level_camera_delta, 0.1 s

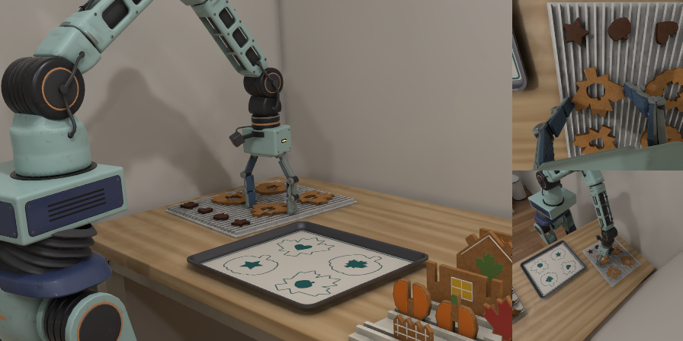R 1 469 1666, -1 100 1, -78 -1 63, 106. Base. Camera 1335, -2 23 97, 100 7 0

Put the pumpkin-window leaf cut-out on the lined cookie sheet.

R500497500500500500499 B500500500
